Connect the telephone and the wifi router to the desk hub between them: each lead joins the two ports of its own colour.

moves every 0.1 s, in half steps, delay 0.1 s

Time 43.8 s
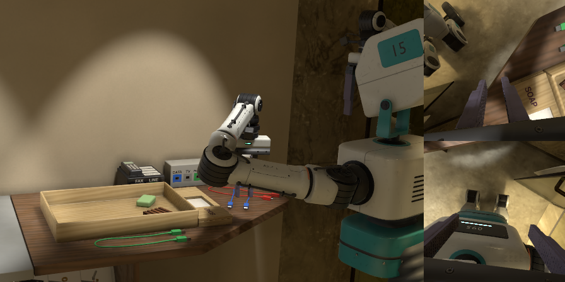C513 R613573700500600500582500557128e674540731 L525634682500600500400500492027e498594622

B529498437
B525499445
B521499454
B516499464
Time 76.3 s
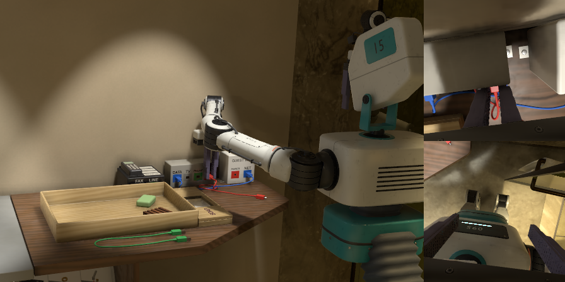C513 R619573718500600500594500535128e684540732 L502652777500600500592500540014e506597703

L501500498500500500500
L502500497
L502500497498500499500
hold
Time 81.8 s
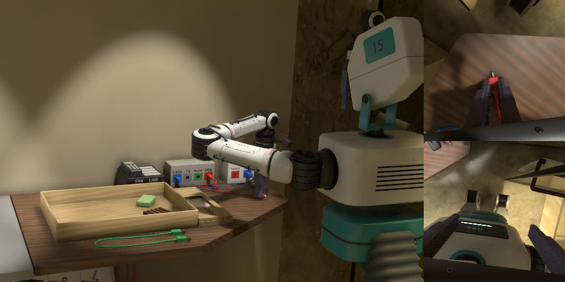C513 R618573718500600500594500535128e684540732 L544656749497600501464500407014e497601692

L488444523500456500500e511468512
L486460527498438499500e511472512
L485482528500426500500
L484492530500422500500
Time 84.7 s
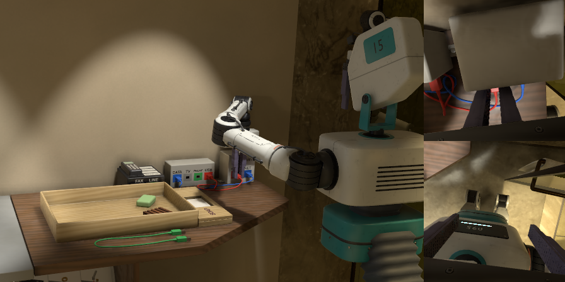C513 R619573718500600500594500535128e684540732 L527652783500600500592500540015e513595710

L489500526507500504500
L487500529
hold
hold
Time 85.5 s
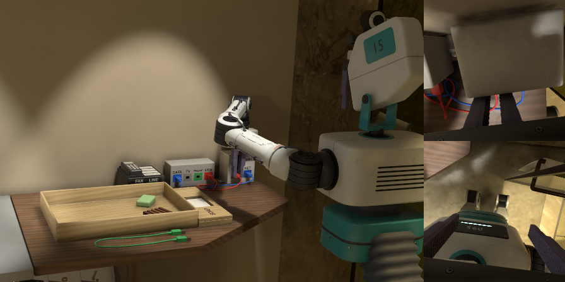C513 R618573718500600500594500535128e684540732 L527652785500600500592500540014e514595711

L501498498
hold
hold
L501500498498500499512
hold
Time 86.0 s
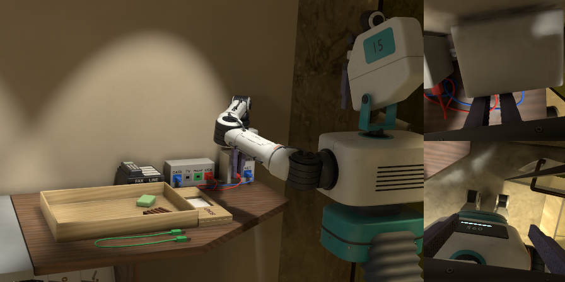C513 R618573718500600500594500535128e684540732 L527652785500600500592500540014e514595712

hold
hold
hold
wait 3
L502484497500506500500
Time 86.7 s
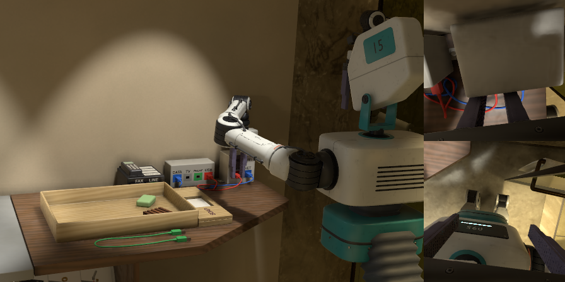C513 R618573718500600500594500535128e684540732 L527652785501600499592500540026e514595712

L503468492500512500500
L500452481502518501500
L495446466500524500500
L484460438500530500500e458476450
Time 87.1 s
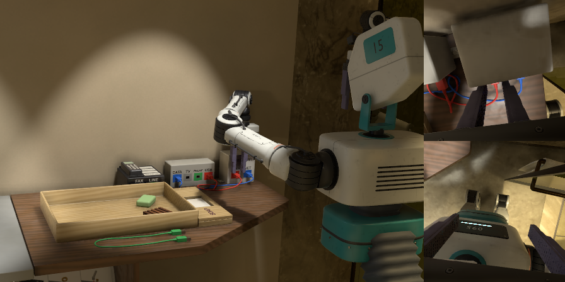C513 R618573718500600500594500535128e684540732 L527644781500600500596500529026e512591708

L475482411500532500500
L469494398498532499500
L466500396498532499500
L466502396498530499500
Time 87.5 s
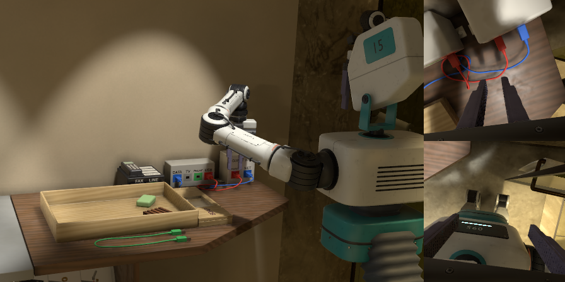C513 R618573718500600500594500535128e684540732 L521640762500600500600500505026e498592690

L467504395498530499500
L467504395498532499500
L467502395498532499500
L466502396498530499500
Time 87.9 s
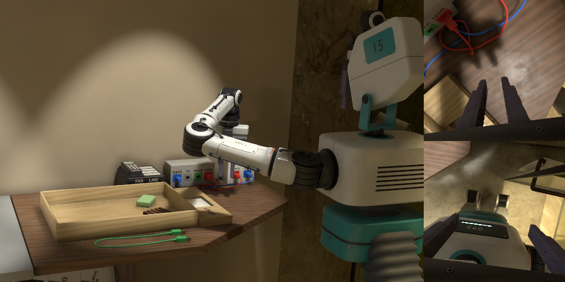C513 R618573718500600500594500535128e684540733 L513641739500600501598500481026e489596668

L466502396497530501500
L466502396497532501500
L466502396498532499500
L466504396498530499500
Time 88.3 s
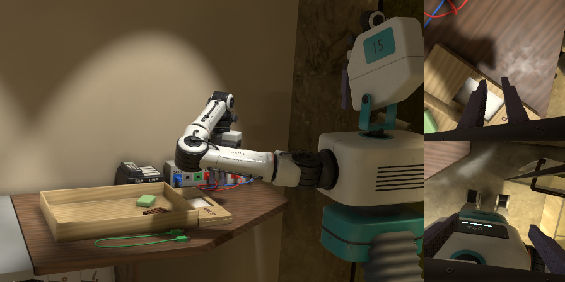C513 R618573718500600500594500535128e684540733 L506641716500600501591501458026e488602645

L468504400497528501500
L476502421497524501500
L482502442498518499500
L484500450498514499500
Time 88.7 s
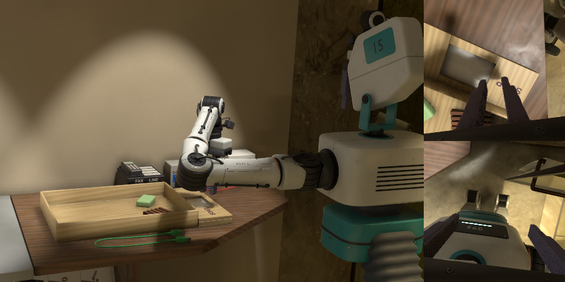C513 R618573718500600500594500535128e684540732 L499642696500600501581500441026e492607627

Re500500500 L484500450497514501500e520500453
L479502435498520499500e533496436
Re500500500 L471502414500526500500e550490411
L465502401500530500500e566482402
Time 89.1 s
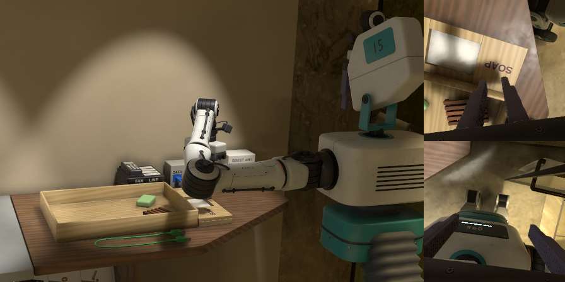C513 R618573718500600500594500535128e684540733 L495642683501600500571500430026e499606612

L466502396500530500500e576472408
L469504398500530500500e585458416
L470506401499532502500e585454431
L471514414499532502500e578458447
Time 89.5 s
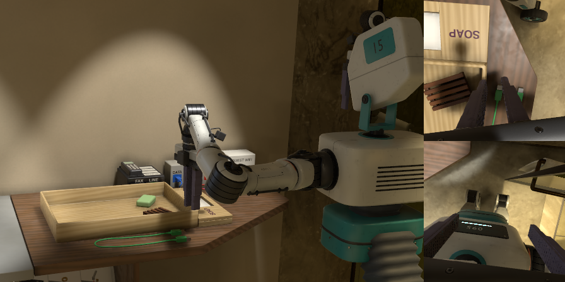C513 R618573718500600500594500535128e684540733 L488643660501600500554500416026e518598593

L476526429500530500500e563470464
L484528450499524502500
L488522469499516502500
L495514485500510500500
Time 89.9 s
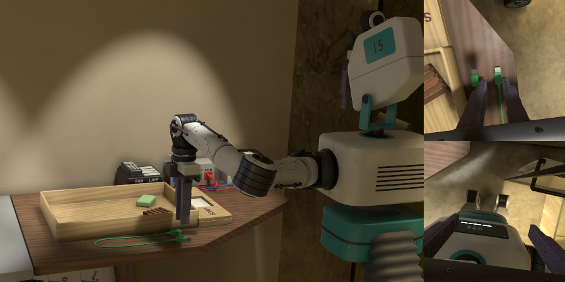C513 R618573718500600500594500535128e684540733 L483648646500600500535500406026e527595587

hold
hold
L499514502
L499532502499498502500
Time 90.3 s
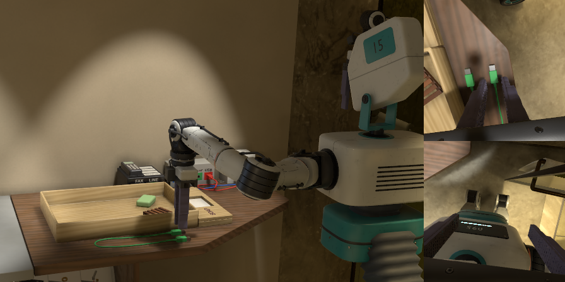C513 R618573718500600500594500535128e684540733 L482649645500600500533500406026e528596586

L501536503
L500534500
L500530500
L500524500500500500473
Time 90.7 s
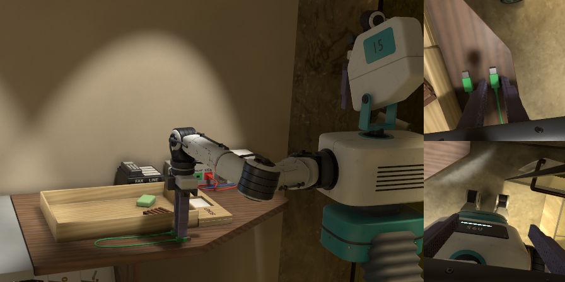C513 R618573718500600500594500535128e684540732 L482657645500600500534500406026e529597586

L500514500
hold
hold
hold
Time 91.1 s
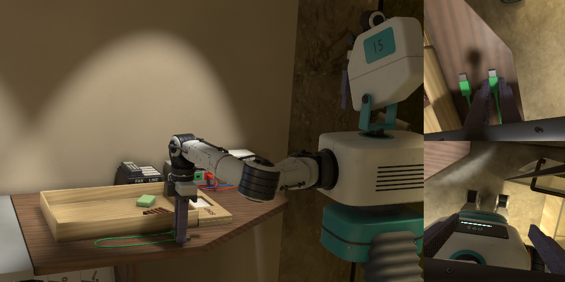C513 R618573718500600500594500535128e684540733 L482660645500600500534500406014e529597586

hold
L501484503500498500500
L500464504500494500500
L499444509500488500500
L498430515500484500500
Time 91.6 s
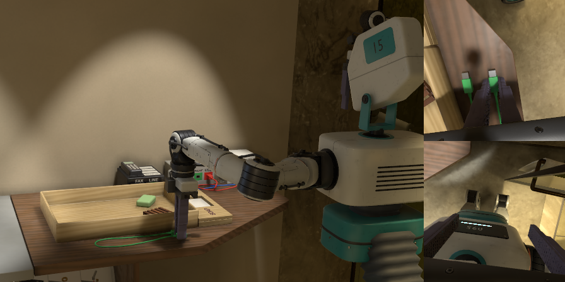C513 R618573718500600500594500535128e684540732 L482654646500600500537500407014e527595587

L495428530500476500500
L494434548500468500500e464454534
L491450575498458499500e458428552
L490468600500450500500e444440567
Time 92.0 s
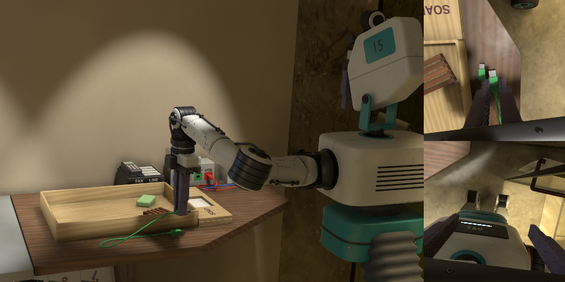C513 R618573718500600500594500535128e684540732 L481639654499600499556500417014e520585595

L488478610502446501500e430476574
L487478608503446499500e428498578
L488480599503450499500
L489480590502456501500
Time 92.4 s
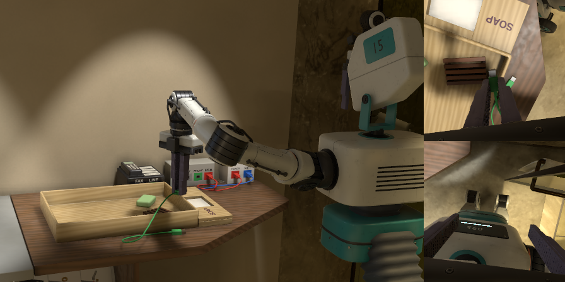C513 R618573718500600500594500535128e684540732 L479633678501600499584499446014e504582613

L490482581502460501500
L494484574502462501500e477476563
L496484571502466501500e499440558
L501484578502466501500
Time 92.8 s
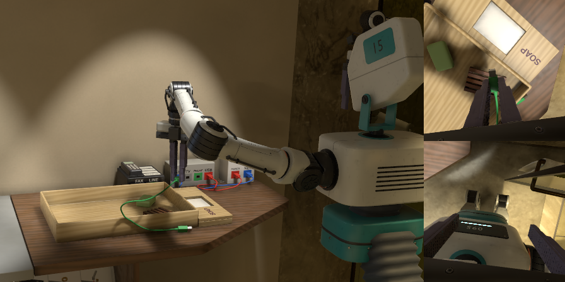C513 R618573718500600500594500535128e684540732 L477630695501600499596499474014e498577628

L510484593502466501500
L522484605502468501500
L537486608503474502500
L549490603503480502500
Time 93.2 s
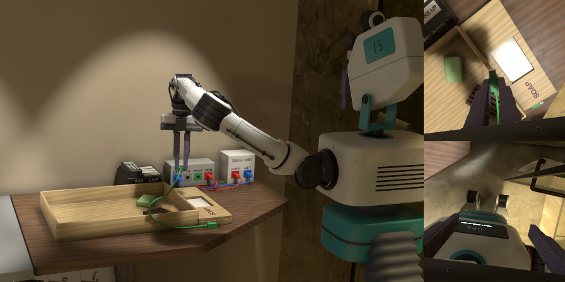C513 R618573718500600500594500535128e684540732 L481626716501600498600499499015e502563648

L558492597502486501500
L563494596503490499500e513488581
L566494595503492499500e500514580
L564496594502492501500e499524582
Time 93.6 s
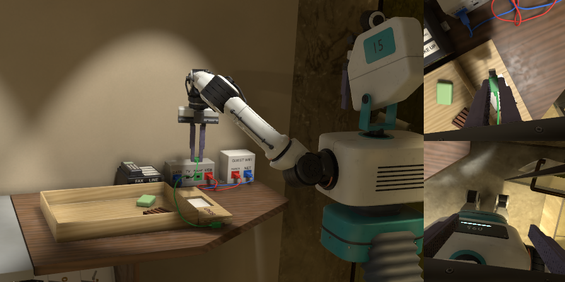C513 R619573718500600500594500535128e684540732 L494625738501600499600500510015e505560667

L564496594502492501500e510522586
L558496588503492499500e518518582
L546502573503494499500e523510569
L536506560502494501500e518516558
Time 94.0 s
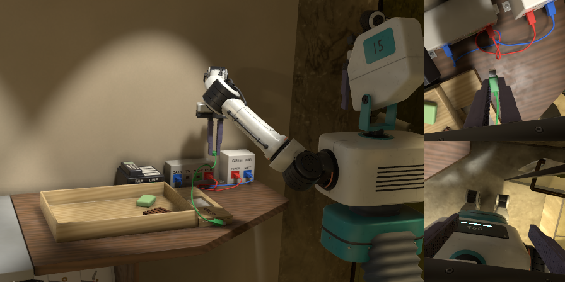C513 R619573718500600500594500535128e684540732 L507624757500600499599500516015e509564685

L528512553500494500500e503542556
L497540531501492498500e485548528
L462572505501490498500
L444580484502490501500
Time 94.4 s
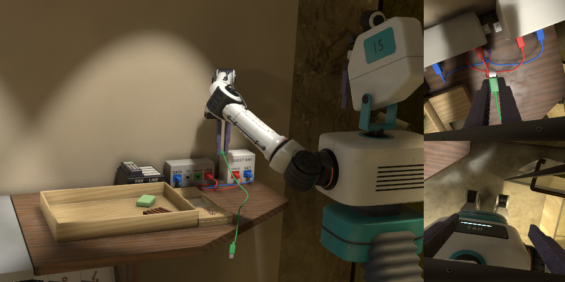C513 R619573718500600500594500535128e684540732 L509631766501600499598499522015e507573692

L443574479502490501500
L454562490500486500500
L466554505500482500500
L479540515499482502500
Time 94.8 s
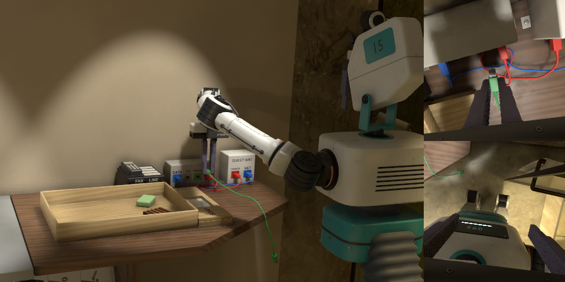C513 R618573718500600500594500535128e684540732 L498647764501600499595499532015e502579689

L488528516499486502500
L495514511502492501500
hold
hold
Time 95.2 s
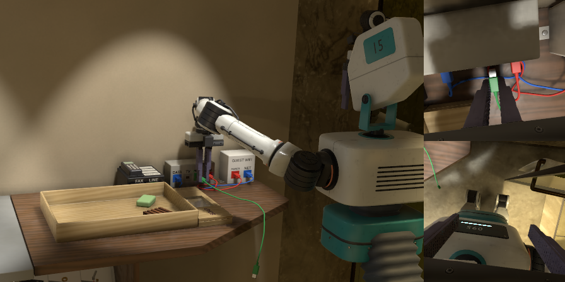C513 R618573718500600500594500535128e684540732 L496652766500600500592500540015e503581692

hold
L500500500
hold
hold
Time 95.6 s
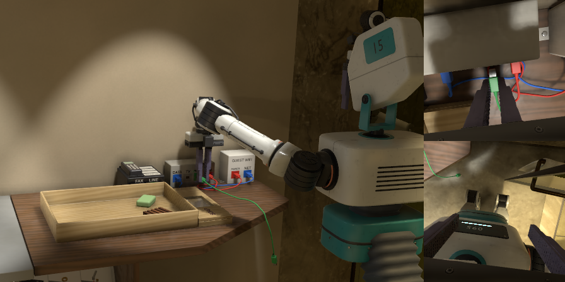C513 R618573718500600500594500535128e684540732 L496652766500600500592500540015e503581692

hold
hold
hold
L499500502
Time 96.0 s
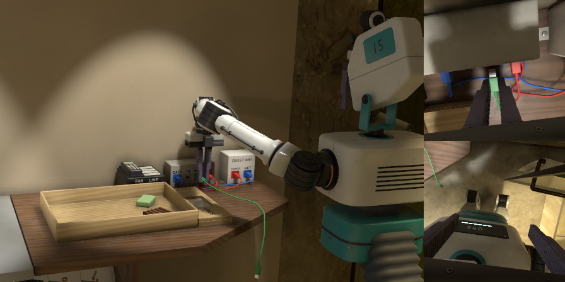C513 R618573718500600500594500535128e684540732 L496652766500600500592500540015e503581692

L495500511
L492500521
L491502522
L492502521502500501500
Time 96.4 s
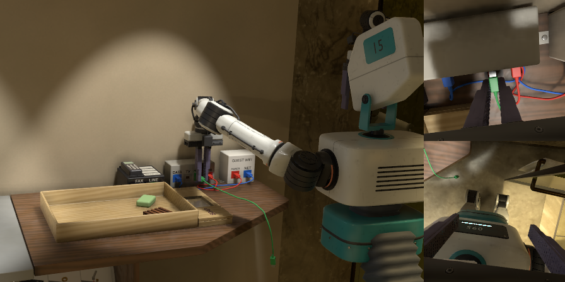C513 R618573718500600500594500535128e684540732 L494652769501600500592500540015e505582696

L490500520503500502500
L489502521505500503500
L488502523507500504500
L487502525
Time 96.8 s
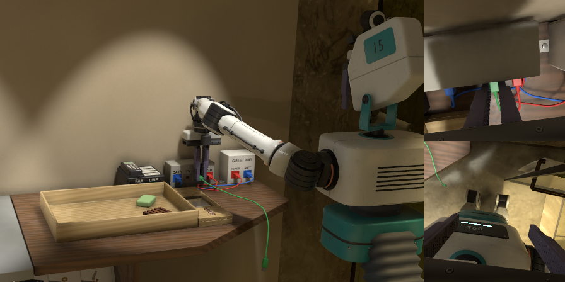C513 R619573718500600500594500535128e684540732 L493652772500600500592500540015e506583698

L487502525508500503500
L492500516
L494500510505500503500
L498500503502500501500
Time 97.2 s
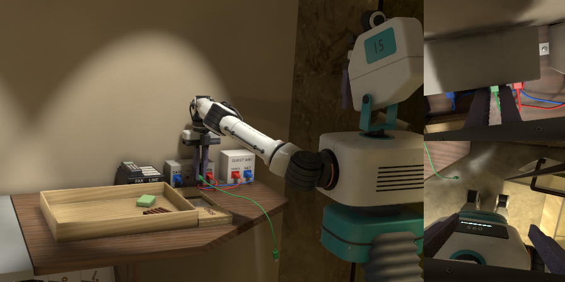C513 R619573717500600500594500535128e684540732 L493652773500600500592500540014e507583699

L500500500500500500500
L501500498
L501500498
L501500498498500499500
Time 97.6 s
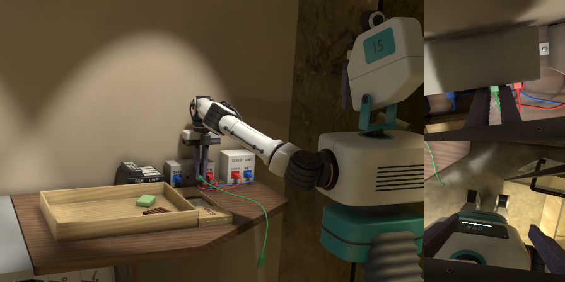C513 R618573718500600500594500535128e684540733 L493652773500600500592500540014e506583699

hold
hold
hold
hold
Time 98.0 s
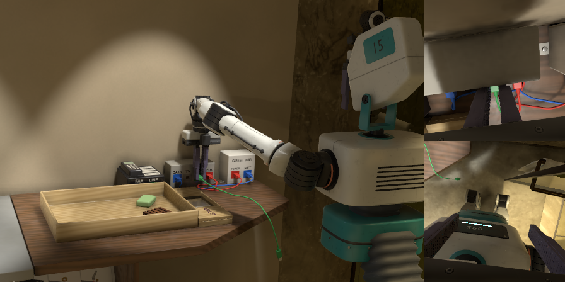C513 R618573718500600500594500535128e684540732 L493652773500600500592500540014e507583699

hold
hold
hold
hold
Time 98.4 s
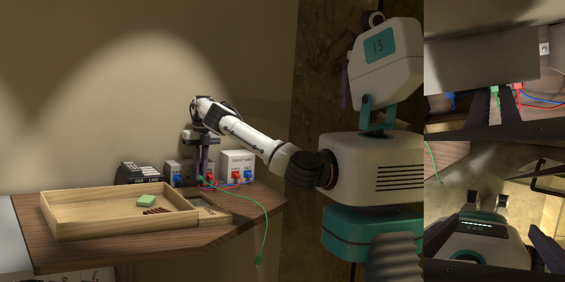C513 R618573718500600500594500535128e684540732 L493652773500600500592500540014e507583699

hold
hold
hold
hold
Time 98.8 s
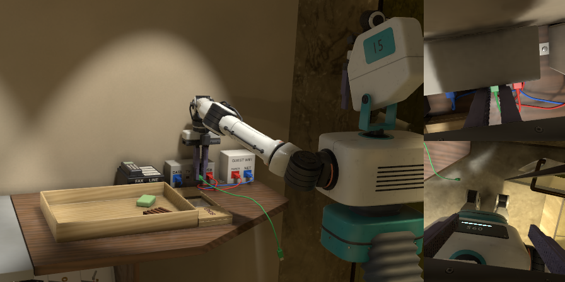C513 R618573718500600500594500535128e684540732 L493652773500600500592500540014e507583699

hold
hold
hold
hold
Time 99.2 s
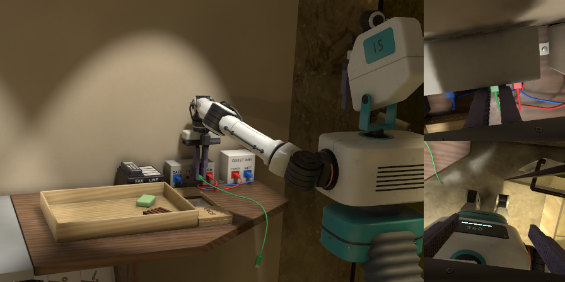C513 R618573718500600500594500535128e684540732 L493652773500600500592500540014e507583699

hold
hold
hold
hold
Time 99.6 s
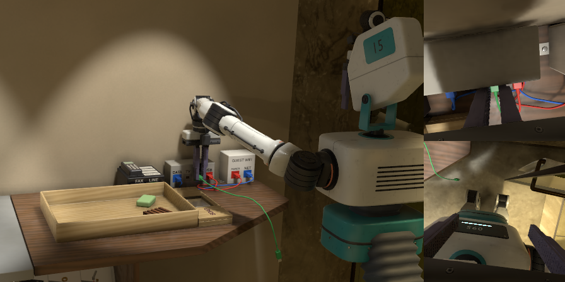C513 R618573718500600500594500535128e684540732 L493652773500600500592500540014e507583699

hold
hold
hold
hold
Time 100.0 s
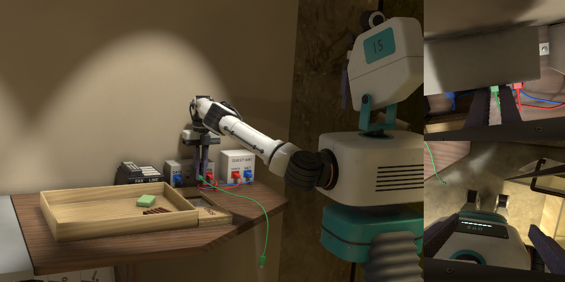C513 R618573718500600500594500535128e684540732 L493652773500600500592500540014e507583699

hold
hold
hold
hold
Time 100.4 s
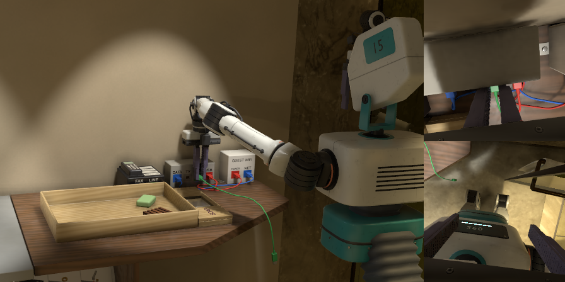C513 R618573718500600500594500535128e684540732 L493652773500600500592500540014e507583699

hold
hold
hold
hold
